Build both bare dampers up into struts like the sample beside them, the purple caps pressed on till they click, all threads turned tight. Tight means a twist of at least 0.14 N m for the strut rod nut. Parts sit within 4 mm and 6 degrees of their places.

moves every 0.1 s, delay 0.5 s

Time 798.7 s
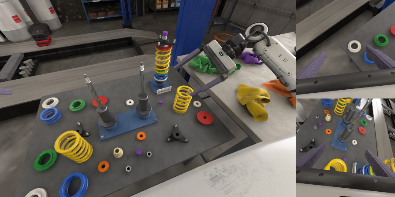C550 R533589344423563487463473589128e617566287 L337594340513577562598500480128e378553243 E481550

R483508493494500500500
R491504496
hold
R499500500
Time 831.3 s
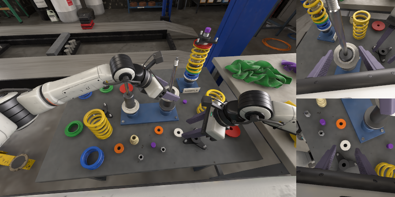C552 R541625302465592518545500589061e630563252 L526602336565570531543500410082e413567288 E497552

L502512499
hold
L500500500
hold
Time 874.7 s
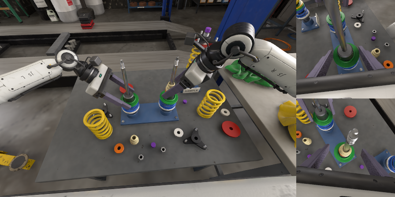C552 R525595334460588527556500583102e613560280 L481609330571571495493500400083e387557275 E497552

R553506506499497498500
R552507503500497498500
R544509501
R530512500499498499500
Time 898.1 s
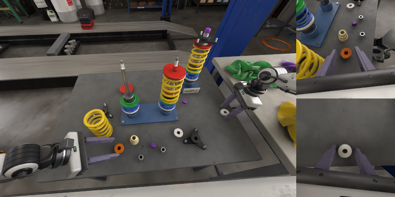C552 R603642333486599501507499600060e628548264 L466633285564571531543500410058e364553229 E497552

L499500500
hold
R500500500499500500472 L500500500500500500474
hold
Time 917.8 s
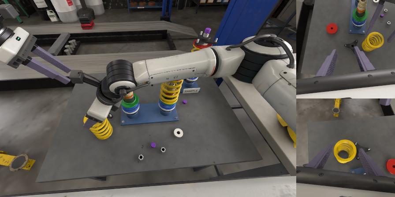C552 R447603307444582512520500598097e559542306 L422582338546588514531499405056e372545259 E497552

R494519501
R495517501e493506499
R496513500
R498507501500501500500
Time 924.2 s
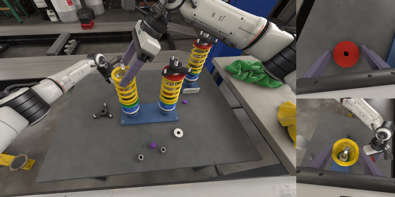C552 R476576330444582489481500598080e579540304 L467641377536590523555500417100e420566291 E497552

hold
hold
R500500500501500500522 L500500500500500501473
hold
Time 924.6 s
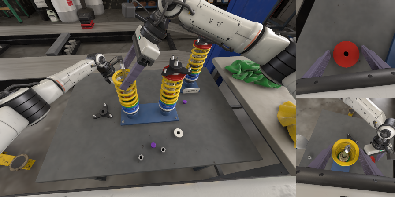C552 R476579330444582489481500598080e579542304 L468641377536590523555500417100e420566291 E497552

R500500500 L501499500500500500500
R500501500500500499500
L500500500
hold
R505496500 L500493500
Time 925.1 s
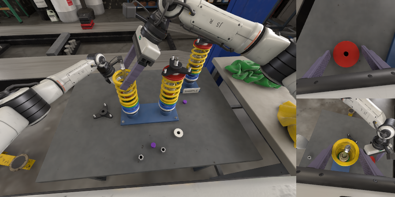C552 R476579330443582489481500598080e579542304 L467641377535591523555500417100e421566291 E497552

R512487501500499499500 L500480499
R522478499501499497500 L501465498
R531473494501498495500 L500454496
R538478486502497492500 L501447495
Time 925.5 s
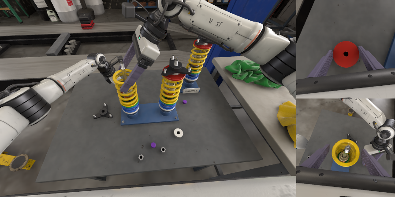C552 R476579330444582489481500598102e579542304 L468641377535591523555500417082e421566291 E497552

R540489476502496488500 L502445493
R536504468503497485500 L502446491
R527519463503497484500 L501447490499499500500
R518530462503497485500 L501447489
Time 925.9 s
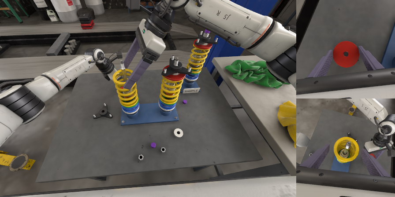C552 R481574330445583489480500598102e582539303 L468633376535591524555500417082e417563291 E497552

R510535463503498487500 L501447489
R505538464503499488500 L501447487
R500539466502499490500 L500448486
R496540469502498491500 L501448484
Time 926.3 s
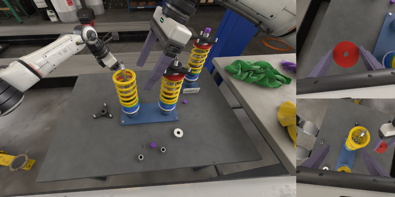C552 R497569320460591491476499597102e590532300 L468609374535591524555501417082e410554291 E497552

R493541470501498493500 L502449482
R491541471501499494500e476511508 L504451478
R489541473501499495500 L506454474
R488542475501498496500 L509460467
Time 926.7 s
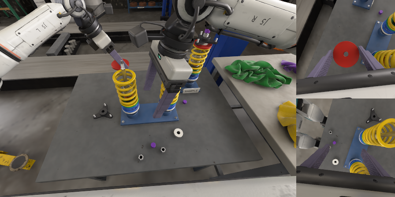C552 R502583304479598495474499596102e590532300 L469586368535591524556500417082e406544291 E497552

R488543476501499497500 L513467461
R488544479501499497500 L517477457500501500500e492488494
R489543482501499497500 L520488455e493493495
R492538486501499498500 L517500462e495499497
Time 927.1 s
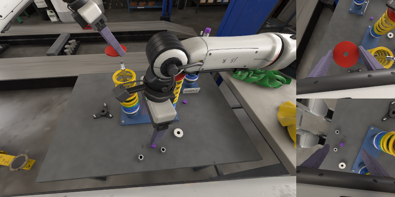C552 R500601291491600497472500596102e580537303 L470564360535591524556500417082e404534290 E497552

R495530492501499499500 L512509475e494505497
R498519497 L508512487
L503507495
R500500500500500500500
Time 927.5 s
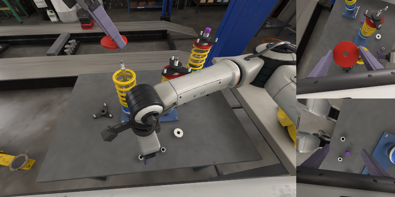C552 R495620281497600499470500595102e567546305 L475550344535591524556501417082e401527288 E497552

R500499500
hold
R500505500500500500460 L500503500
R500514500500500500460 L500509500
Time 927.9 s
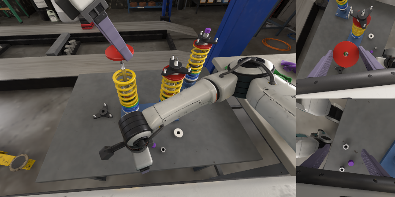C552 R492634277500600500469500595102e561554304 L481552332535591524555501417082e399528287 E497552

R500519500500500500460 L499514500
R500518500 L499515500
R500513500 L500515500
R500506500500500500460 L500515500
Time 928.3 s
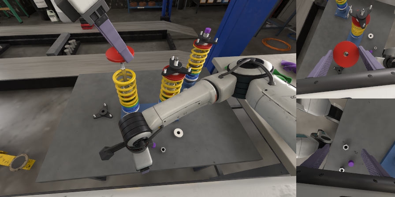C552 R492634277500600500469500595102e561554304 L481552332535591523555500417082e399528287 E497552

R500501500500500500473 L500516500
L500518500
L500519500
L500519500
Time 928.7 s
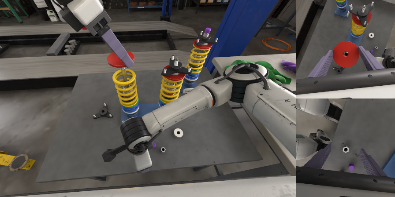C552 R492641277500600500469500595081e561557303 L480558332535591523555500417082e397531286 E497552

L500517500
L500514499
L499509500
hold
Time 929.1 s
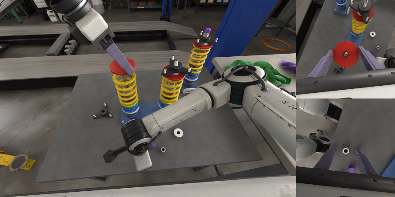C552 R492642277500600500469500595062e560558303 L481565332535591523555500417082e396535286 E497552

L501503500
hold
hold
R500500500500500500474 L501500500500501500518
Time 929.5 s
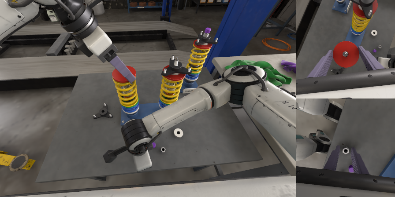C552 R492642277500600500469500595035e560558303 L481572332535591523555500417082e395539285 E497552

hold
hold
hold
hold
hold
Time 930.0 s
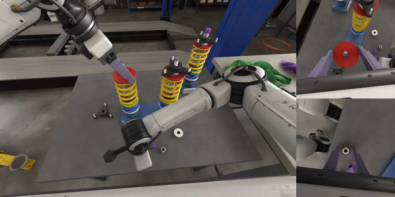C552 R492642277500600500469500595035e561558303 L480574332535591524555500417082e394540284 E497552

hold
hold
R503494502500498500500
R508482504500494500500
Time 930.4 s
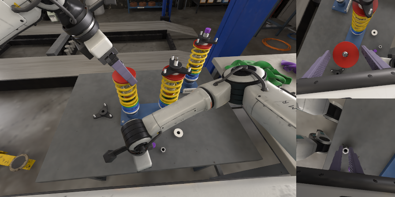C552 R492642277500600500469500595018e560558303 L481574332535591523555500416100e394540285 E497552

R515471509500489500500 L497495496
R524464515500484500500 L494487490500500499500
R530461519500481500500 L491480479501501498500
R532460520499481499500 L489478466502502497500
R531459521499481499500 L491482456502502496500
R528458521500481499500 L496489451502503496500
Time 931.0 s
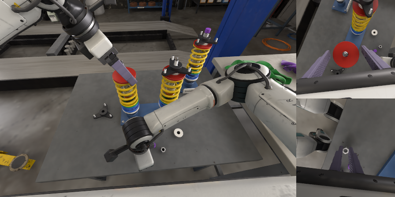C552 R494639277500600500465500594018e562556304 L481574332535591523555500416100e395540285 E497552

R525456521500482499500 L507501454502504496500
R522453521500482499500 L519515461502505495500
R517452521500483499500 L529527473501505496500
R513451522500484499500 L536533485500504497500
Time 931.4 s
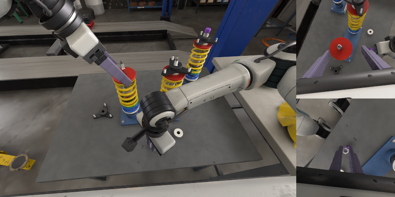C552 R506622285499600500442500581018e578543304 L477566323538589524554500416100e388538280 E497552

R510451523500484500500e507476492 L539535494500503498500
R508451525500484500500 L539535498501502499500
R505452527500485500500 L539534500501501499500e530517521
R503454530500485499500 L539534502500501499500
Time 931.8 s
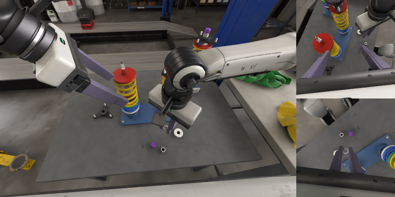C552 R517602294499600500421500562018e592531299 L480566304545585526549501413100e382539273 E497552

R503457533501484499500 L539536503500501499500
R502459536501484500500e488475497 L538537503
R502464539501484500500e485468495 L536537503501500499500
R501469541501483500500e481471496 L535538504
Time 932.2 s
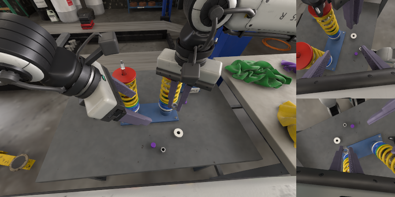C552 R522581304499600500409500541018e596521295 L496581299549584525545500411100e391548281 E497552

R501481536501485500500e483482499 L532541505501500499500
R501498525501488500500e490495502 L530543505
R501506513501493500500 L527543506
R500505505501497500500 L523544506500500499500
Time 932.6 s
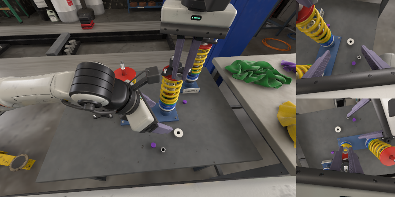C552 R523561318500600499402500519018e592513295 L513597300550583524544500410100e406557289 E497552

L517539506
L511531505
L506520504
hold
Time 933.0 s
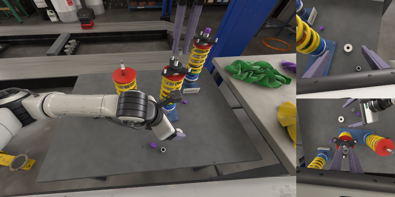C552 R524553333500600499400500497018e585505295 L527614301551583525544500410100e419567290 E497552

L500501501501500500500
hold
hold
hold
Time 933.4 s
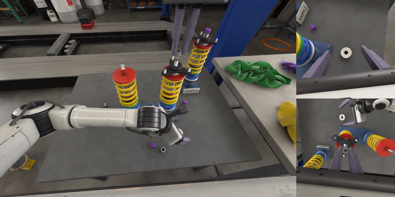C552 R523554334500600500400500494018e585505295 L536631303551582524543499410100e426576287 E497552

hold
hold
hold
R500505500 L502509501500500500460
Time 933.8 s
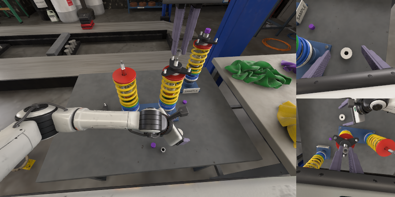C552 R523554334500600500400500494018e585505295 L536633304551582525544500410100e426577287 E497552

R500510500 L505518503
R501512500 L506521503
R501510500 L505517502
R500509500 L503510501
R500509500
R500509500
R500509500
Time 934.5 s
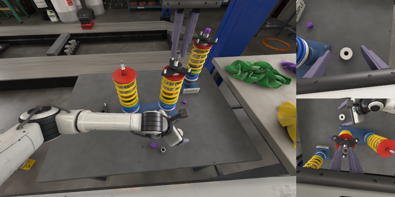C552 R523557334500600500400500494018e585506295 L537638305551582525543500410086e427579286 E497552

hold
R500503501
hold
hold
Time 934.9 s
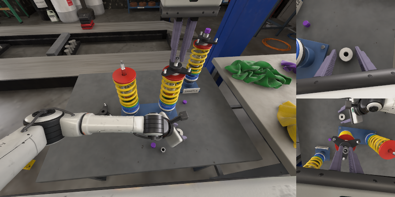C552 R524561334500600500400500494018e586508296 L539642305551582525543500410060e429581285 E497552

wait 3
L500501501
hold
hold
L500500500
L500500500500500500472
hold
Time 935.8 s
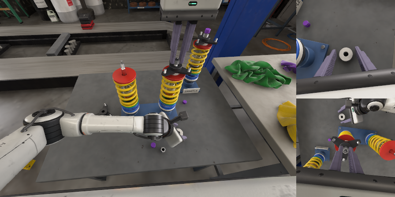C552 R524562334500600500400500494018e587509296 L538642305551582525544500410060e429581285 E497552

hold
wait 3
R500503501500503500500 L500498501
R500503501500522500500 L498488500e497492505
R500503501500542500500 L496475500500500500490e494487508
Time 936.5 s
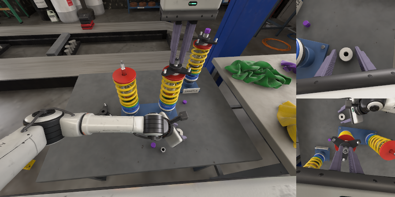C552 R524562334500600500400500494018e587509296 L538642305551582525544500410050e429581285 E497552

R500503501500551500500 L490464498499499500500e489483509
R500503501500553500500 L483457498
R500503501500553500500e500491496 L477455497500499500500
R500503501500553500500 L474456497500498500500
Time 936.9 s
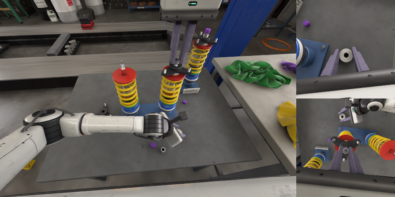C552 R524562334500600500400500496018e587509296 L538641305551582525544500410040e429581285 E497552

R500503501500553500500 L472457497
R500503500500553500500 L471457498
R500503500500553500500e499490495 L469458498499499500500
R500503500500553500500 L469458499500498500500
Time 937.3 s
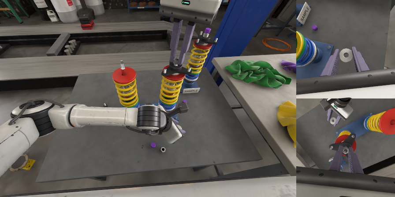C552 R523562334500600500421500561018e586507295 L534626305552582525544500410040e424574288 E497552

R500503500500553500500 L470458500500498501500
R500503500500553500500 L470457502
R500503500500553500500e497489494 L471457504
R500503500500553500500 L472456506
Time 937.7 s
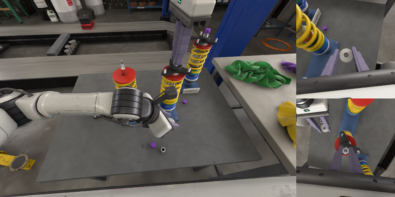C552 R523562334500600500487500599018e586503294 L522607303551582527546500411040e413564289 E497552

R500503500500553500500 L474456509
R500503500500553500500 L475456512
R500503500500553500500e495489494 L475458517e485477490
R500503500500553500500 L475460522500501500500
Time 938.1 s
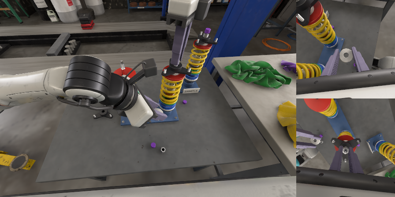C552 R523562334500600500561500579018e585499292 L508589303550582528548500412040e402553288 E497552

R500503500500553500500 L477464528
R500503500500553500500e493488493 L478469534500502500500
R500503500500553500500 L480479539500502500500
R500503500500553500500 L482489540500502500500
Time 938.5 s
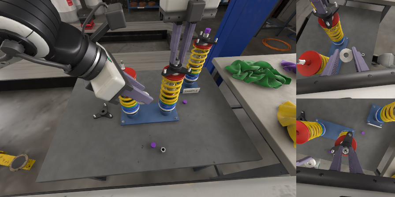C552 R524562335500600500599500512018e583494289 L497569306550582527548500412040e394543284 E497552

R500503500500553500500e496495497 L488503531
R500503500500553500500 L494511520501501500500
R500503500500552500500 L498510510
R500503500500549500500
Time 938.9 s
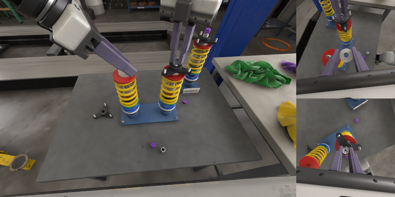C552 R524562335500600500578500438018e581489286 L486553318551582526546499411040e390536281 E497552

R500503500500531500500
R500503500500512500500
hold
hold
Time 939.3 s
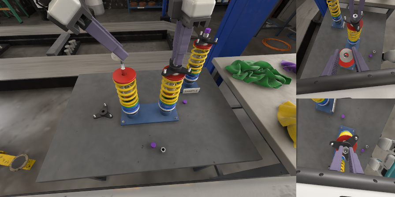C552 R524563334500600500511500401018e579486284 L481553331552582524543499410040e391537282 E497552

R500500500
hold
hold
hold
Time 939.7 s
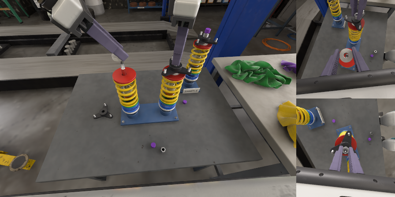C552 R524563334500600500464500407018e576483282 L481553332552582525543500410040e391537282 E497552

R500501500500499500512 L502506500
R500502500 L503513501
R500503500 L503517501
R500503500500497500500 L501517500
R500500500500478500500 L500516500
R500499500500458500500 L500516500
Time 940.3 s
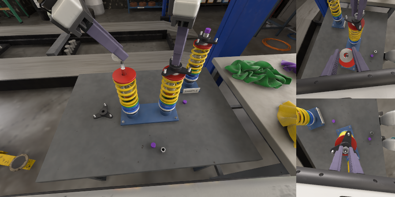C552 R524563334500600500464500407018e576483282 L481554332552582525543500410040e391537282 E497552

R500500501500449500500 L500517500
R500500500500447500500 L500518500
R500500500500447500500 L500516500
R500500500500447500500 L500513499
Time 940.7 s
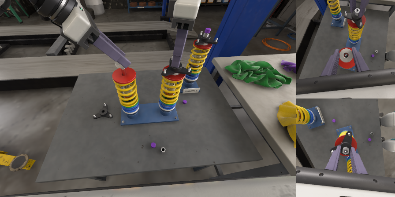C552 R524563334500600500471500404030e576483282 L482561332552582525543500410040e390541281 E497552

R500500500500446500500e505510506 L500507500
R500500500500446500500
R500500500500447500500
R500500500500447500500 L500501500
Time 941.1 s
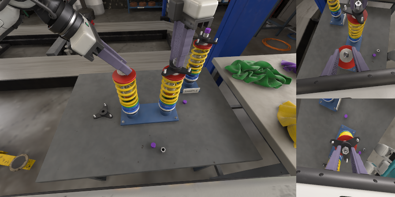C552 R524563334500600500545500411030e580488285 L482568332552582525543500410040e389544280 E497552

R499500501500447500500
R500500500500447500500e503508504
R500500500500447500500
R500500500500447500500
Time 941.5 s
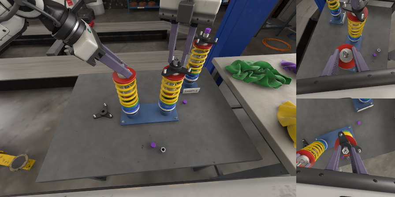C552 R524563334500600500596500471030e583493288 L482571332552582525543500410040e388546279 E497552

R500500501500447500500
R500500500500446500500
R500501500500446500500e501507503
R500501500500447500500
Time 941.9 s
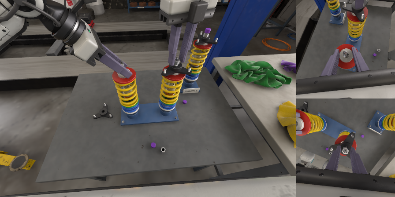C552 R524563334500600500588500548030e585498291 L482571332552582525543500410040e388546279 E497552

R500500500500447500500
R500500500500447500500
R500500500500447500500
R500500500500447499500e499505503
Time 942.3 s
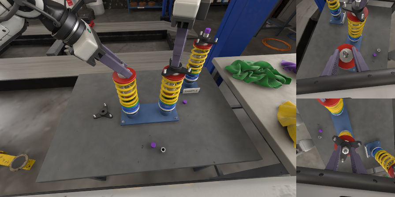C552 R524563334500600500525500597030e586503293 L482570332552582525543500410040e388546279 E497552

R500500500500446499500
R499500500500446500500
R500500500500447500500
R500500500500451500500
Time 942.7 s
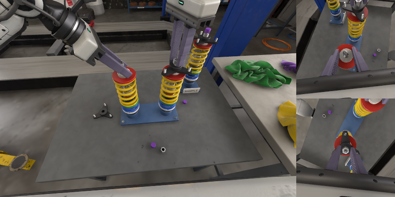C552 R524563334500600500448500586030e587506295 L482570332552582525543500410040e388546279 E497552

R500500500500469500500
hold
R500500500500498500500
hold
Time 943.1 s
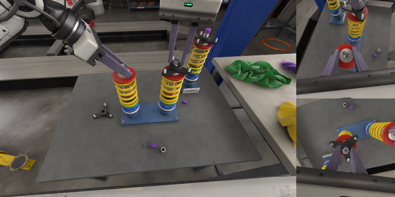C552 R524563334500600500402500522030e587510296 L482570332552582525543500410040e388546279 E497552

hold
R500500500500501500479 L500501500500500501521
hold
hold
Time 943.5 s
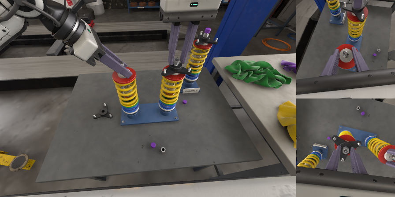C552 R524563334500600500401500484030e587512297 L482570332552582525543500410040e388546279 E497552

hold
R500500501500503500500e499495499 L499499499
R500500501500522500500 L491495496500503499500
R500500501500543499500 L481492493501506499500
